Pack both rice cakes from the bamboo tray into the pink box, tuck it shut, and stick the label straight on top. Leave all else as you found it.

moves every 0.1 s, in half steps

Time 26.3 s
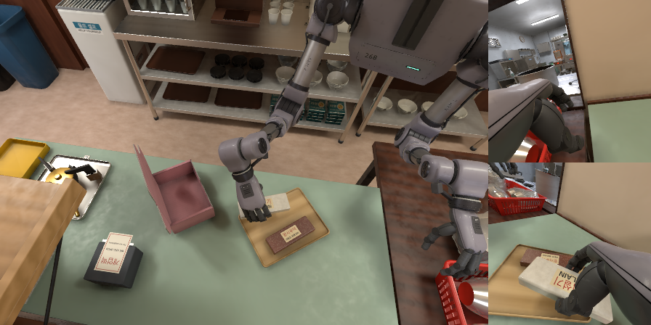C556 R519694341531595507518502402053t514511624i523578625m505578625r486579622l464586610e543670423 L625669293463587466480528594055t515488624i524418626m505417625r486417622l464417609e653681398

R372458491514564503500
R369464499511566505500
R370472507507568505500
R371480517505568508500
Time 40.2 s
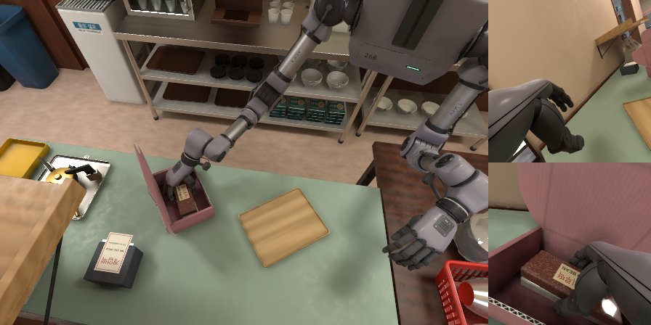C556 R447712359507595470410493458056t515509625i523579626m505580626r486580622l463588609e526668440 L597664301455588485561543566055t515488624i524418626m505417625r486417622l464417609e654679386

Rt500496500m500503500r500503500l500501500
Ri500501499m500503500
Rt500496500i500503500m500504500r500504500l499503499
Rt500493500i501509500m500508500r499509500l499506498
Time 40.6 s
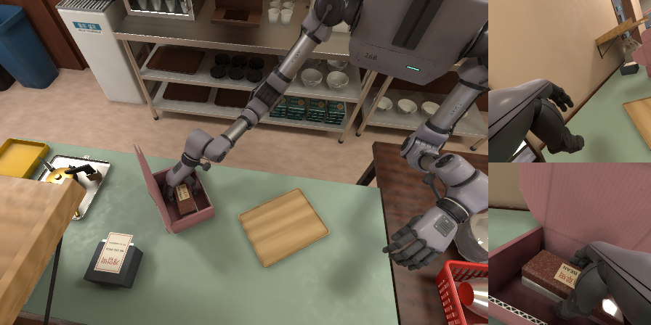C556 R447712359507595470410493458063t514504625i524581625m505584626r486583622l463588609e526668440 L597664301455588485561543566055t515488624i524418626m505417625r486417622l464417609e654679386

Rt500494500i501511500m500508500
Rt500498500i501507500
hold
Rt501502500l500499500
Rt501503500l500498501
hold
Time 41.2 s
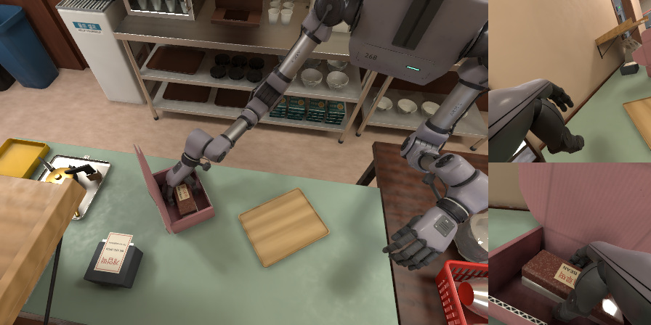C556 R447712359507595470410493458075t515501625i525591626m505591626r485591622l462592608e526668440 L597664301455588484561543566055t515488624i524418626m505417625r486417622l464417609e654679386

R500498500t500501500l500499501
R500488500
R500474500
R500454500
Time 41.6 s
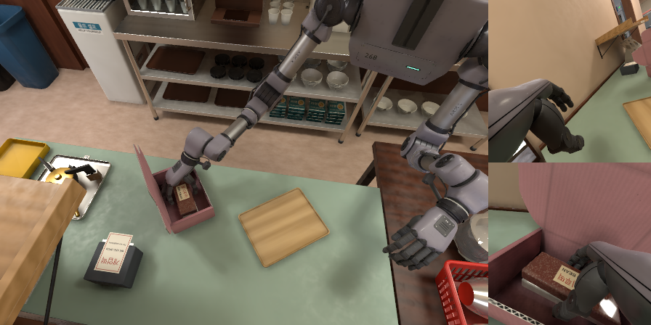C556 R447710359507595470410493458074t515502625i525591626m505591626r485591622l463591608e525667441 L597664301455588485561543566055t515488624i524418626m505417625r486417622l464417609e654679386

R502438500500498500500t500497500i500503500m500503500r500503500l500502499
R506422499498494500500t500494500i501506500m500506500r499506500l499505498
R516414498496490502500t500491500i501509500m500509500r499509500l498507497
R542412498493476507500t500490499i501509499m500510499r499510500l498508496
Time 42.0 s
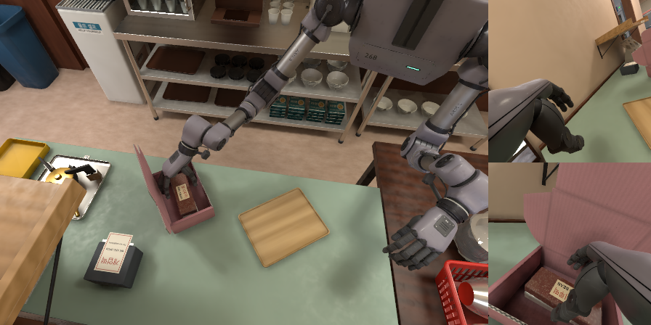C556 R449695359507595469411492455087t515496625i525598626m505597626r485597622l462596606e522666444 L597664301455588485561543566055t515488624i524418626m505417625r486417622l464417609e654679386

R570416497489462513500t500492498i501508498m500509499r499509500l499506497
R594426496486448518500
R608434495482440520500
R618434496480436522500i500501500
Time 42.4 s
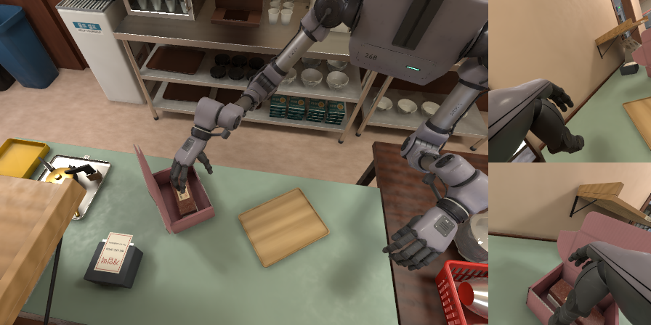C556 R467678358507592462433476429096t515488623i526606624m505606625r484606622l460602603e522668457 L597664301455588485561543566055t515488624i524418626m505417625r486417622l464417609e654679386

R616438498480438522500
R606444499482444518500
R588454499485452514500
R558470498489468509500
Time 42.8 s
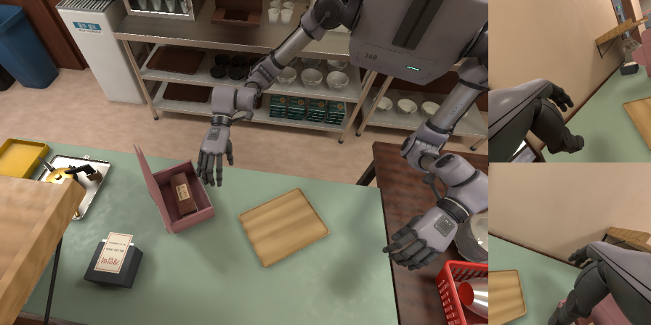C556 R489666357510589455470459414096t515488623i526606624m505606625r484606622l460602603e521666469 L597664301455588485561543566055t515488624i524418626m505417625r486417622l464417609e654679386

R530484499494482505500
R512494499
R504498500
hold
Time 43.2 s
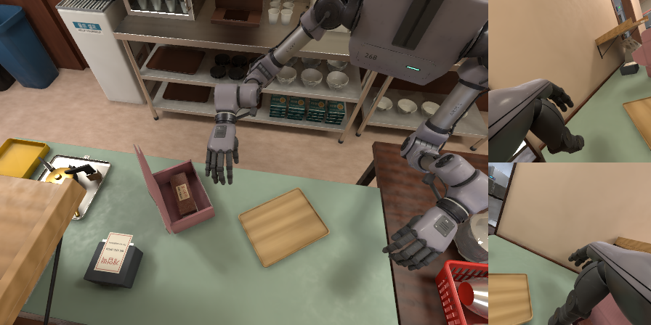C556 R493664357512588454478457413096t515488623i526606624m505606625r484606622l460602603e521665470 L597664300455588484561543566055t515488624i524418626m505417625r486417622l464417609e654679386

hold
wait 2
B501500499
B503499493
B507496481
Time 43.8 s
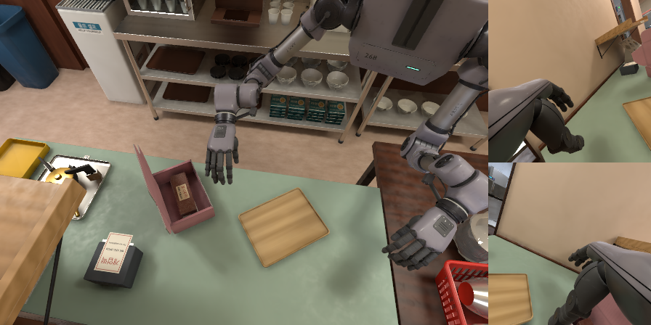C556 R493664358511588453477457413096t515488623i526606624m505606625r484606622l460602603e520665470 L596664300455588485562543566055t515488624i524418626m505417625r486417622l464417609e653679386

B513493467
B518490454
B522488442
B525486434
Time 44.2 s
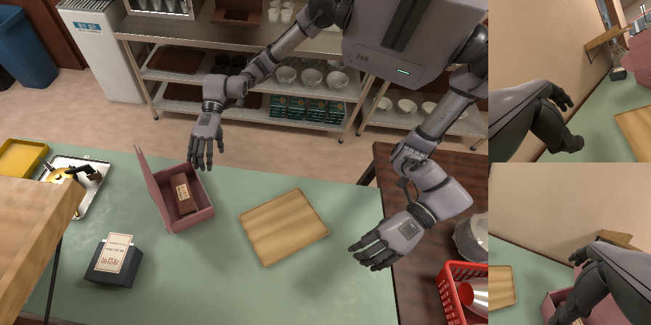C556 R477664371505588452466457417096t515488623i526606624m505606625r484606622l460602603e518665479 L572664301453588491569543558055t515488624i524418626m505417625r486417622l464417609e639679378

B528485428
B530484423
B529483423
B529483424
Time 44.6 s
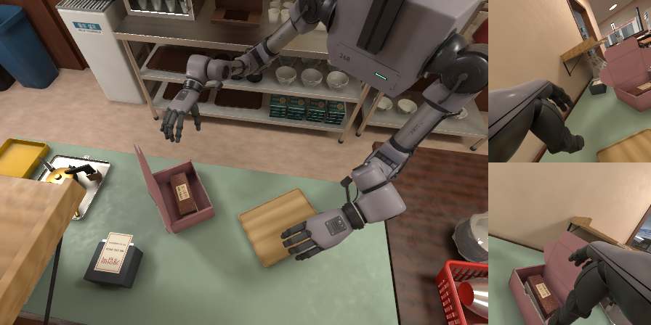C556 R453664397495588452449457426096t515488623i526606624m505606625r484606622l460602603e517665495 L531664308452588501580543541055t515488624i524418626m505417625r486417622l464417609e613679370

B527485429
B524487435
B521488444
B517491456
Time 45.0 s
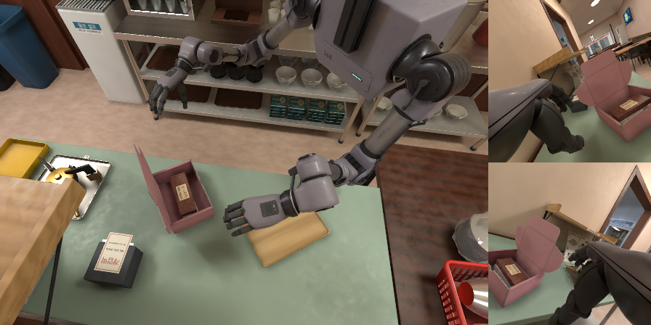C556 R438664425486588454436457437096t515488623i526606624m505606625r484606622l460602603e519665508 L497664323453588510587543525055t515488624i524418626m505417625r486417622l464417609e590679367

B512494470
B506497483
hold
hold
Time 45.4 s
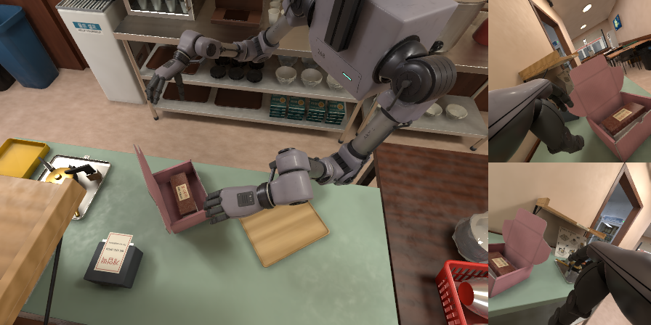C556 R434664434483588455432457441096t515488623i526606624m505606625r484606622l460602603e521665512 L487664329454588513588543520055t515488624i524418626m505417625r486417622l464417609e582679367

hold
hold
hold
hold
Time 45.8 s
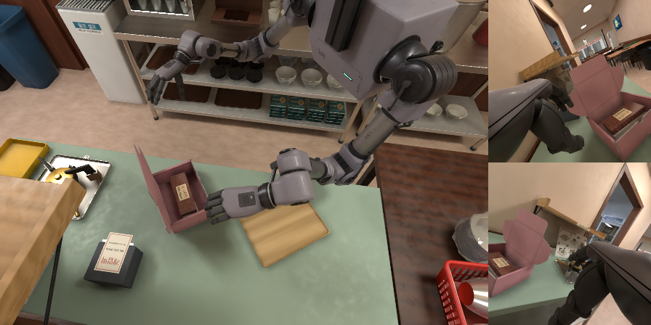C556 R434664434483588455432457441096t515488623i526606624m505606625r484606622l460602603e521665512 L487664329454588513588543520055t515488624i524418626m505417625r486417622l464417609e583679367

hold
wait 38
R492494485500502496500 L484512506498508498500
R482486464497504488500 L467528511494520497500
R469470433494504479500 L438546523489536493500
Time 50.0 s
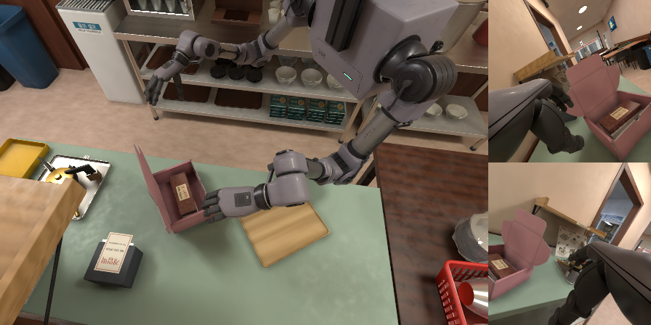C556 R433663431486588454430459442096t515488623i526606624m505606625r484606622l460602603e518668505 L484667330456589514590542513055t515488624i524418626m505417625r486417622l464417609e581678367

R460456410491504471500 L419562533487548493500
R461442391491496467500 L406568548488558497500
R466436383491488467500 L405566558488566501500
R474434382493480469500 L412556565489566507500
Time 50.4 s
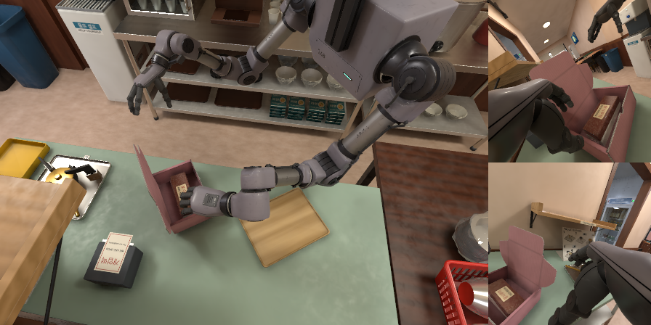C556 R426653410507586449423472443096t515488623i526606624m505606625r484606622l460602603e503665473 L467681339466592521588539474055t515488624i524418626m505417625r486417622l464417609e566672363

R481436377495474470500 L421550573491564513500
R491446376497468474500 L436546563495552515500
R501458375498466478500 L453546549499540514500
R512480384500468484500 L469550531501524510500
